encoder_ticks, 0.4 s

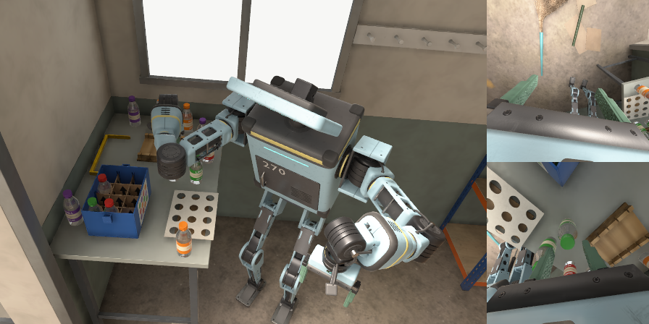R joints 108 5 86 140 88 95 42, 145 -511 196, 0 0 -100, -11 -99 0, 54. L joints 123 44 -74 82 96 -115 41, 528 308 377, 0 0 -100, 0 -100 0, 110. Torso joints 453. Base. Camera 1113 356 1255, -66 -35 -66, -52 85 7
3275,2101,3025,3637,3054,3130,2526,54,3444,2554,1208,2986,3138,738,2510,110,453,0,0,2048

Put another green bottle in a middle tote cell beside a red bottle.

3242,2095,3101,3636,3131,3107,2532,44,3444,2554,1208,2986,3138,738,2509,110,453,0,0,2048
